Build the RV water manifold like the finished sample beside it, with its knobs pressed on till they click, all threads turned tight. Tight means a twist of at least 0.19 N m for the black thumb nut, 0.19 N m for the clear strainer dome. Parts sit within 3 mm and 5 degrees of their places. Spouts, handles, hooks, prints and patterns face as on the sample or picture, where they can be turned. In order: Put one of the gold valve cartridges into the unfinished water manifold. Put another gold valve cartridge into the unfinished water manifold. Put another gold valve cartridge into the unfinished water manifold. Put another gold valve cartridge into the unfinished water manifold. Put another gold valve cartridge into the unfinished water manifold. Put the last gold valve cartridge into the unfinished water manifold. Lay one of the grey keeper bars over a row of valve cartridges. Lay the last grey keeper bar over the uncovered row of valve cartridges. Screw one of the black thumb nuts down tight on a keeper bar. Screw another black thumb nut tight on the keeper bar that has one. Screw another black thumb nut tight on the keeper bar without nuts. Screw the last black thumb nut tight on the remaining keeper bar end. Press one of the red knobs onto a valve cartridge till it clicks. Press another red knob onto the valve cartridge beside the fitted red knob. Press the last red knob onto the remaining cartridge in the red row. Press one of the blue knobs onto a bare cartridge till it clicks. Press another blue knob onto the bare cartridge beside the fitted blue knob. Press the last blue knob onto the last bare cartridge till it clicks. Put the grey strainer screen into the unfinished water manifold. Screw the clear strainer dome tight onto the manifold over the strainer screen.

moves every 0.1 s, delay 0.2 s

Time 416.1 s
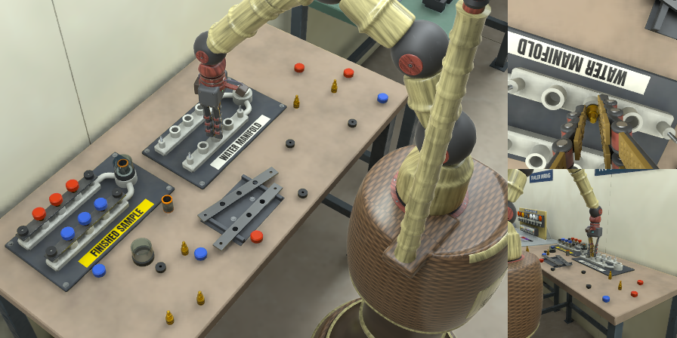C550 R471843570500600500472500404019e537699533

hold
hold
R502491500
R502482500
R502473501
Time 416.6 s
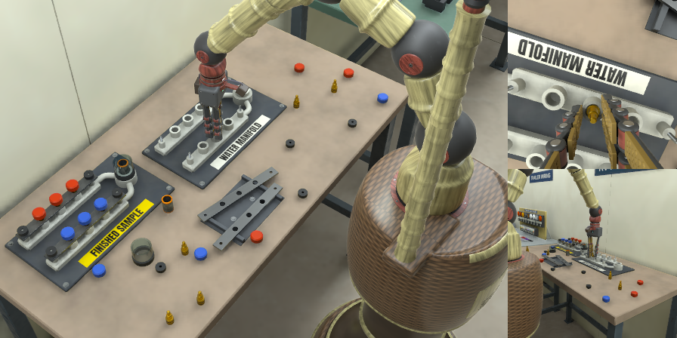C550 R471843570500600500472500404026e537699533

R506472503500500500504
R515476510
R527484518
R538491526499501500500
R545496531
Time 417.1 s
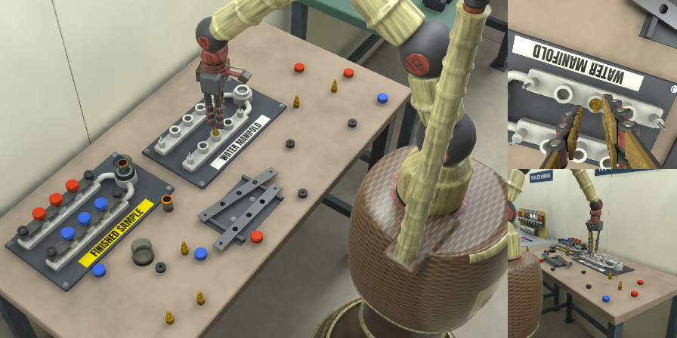C550 R473832571500600501472501404026e543693532

R548500532
R548503532
R548505532
R548507532
R548508532501501500500
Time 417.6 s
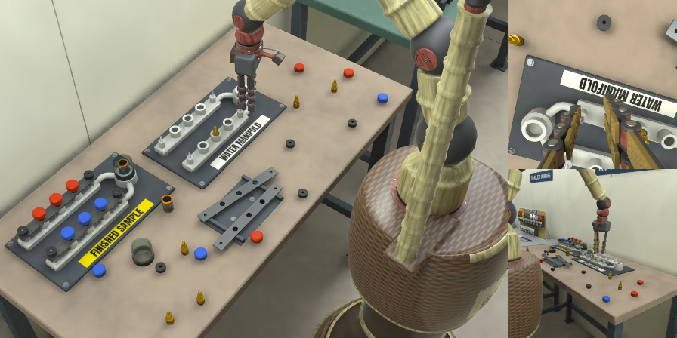C550 R496831587499600499471499404030e555689538

R547510532
R542510529
R536511524
R526510517
R516508511
